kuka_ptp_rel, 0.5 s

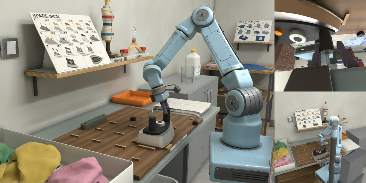R joints 52 34 49 124 -47 68 5, 386 -88 132, -35 5 -94, -10 -99 -1, 40. Torso joints 528. Base. Camera 223 1192 513, 22 -95 -22, -97 -23 0

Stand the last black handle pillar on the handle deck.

PTP_REL {A1 -2.28, A2 -0.26, A3 -0.24, A4 -8.00, A5 -1.63, A6 9.75, A7 -8.06}
